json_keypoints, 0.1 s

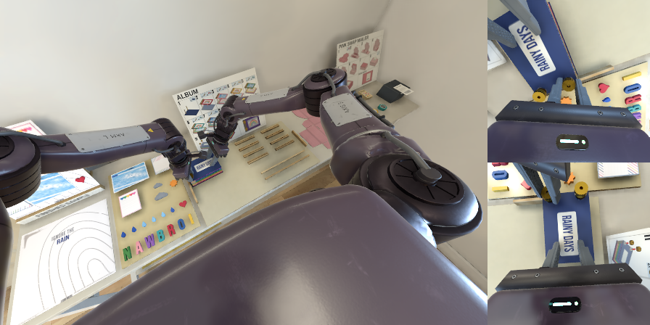R 540 -112 70, 0 50 -86, 100 0 1, 34. L 508 -3 74, 0 0 -100, -89 47 0, 24. Base. Head -31 58. Camera 115 -37 700, 45 -27 -85, -51 -86 0
{"right": {"points": [539.7, -172.2, 173.4, 513.1, -111.8, 69.5, 567.4, -111.8, 69.8]}, "left": {"points": [508.1, -2.3, 193.8, 488.4, 7.4, 73.7, 527.6, -13.2, 73.8]}, "base": [0.0, 0.0, 0.000], "head": [-0.537, 1.012]}

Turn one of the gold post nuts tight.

{"right": {"points": [539.2, -172.4, 170.2, 512.3, -112.7, 66.1, 566.6, -112.7, 66.2]}, "left": {"points": [509.3, -2.2, 193.0, 489.8, 20.2, 73.0, 527.9, -25.2, 73.0]}, "base": [0.2, 0.0, 0.000]}
